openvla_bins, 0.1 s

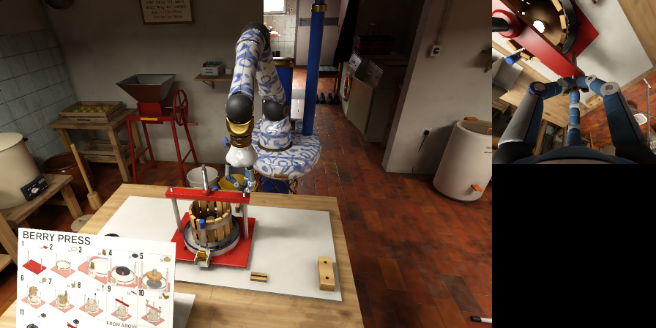R -9 69 843, 3 85 52, 100 -7 5, 10, tips 0 -9 146, 10 7 146, -14 10 147. Base. Camera 1545, -3 -86 -52

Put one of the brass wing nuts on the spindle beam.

128 130 129 128 128 128 0 128 128 128 128 128 128 128 128 128 128 128 128
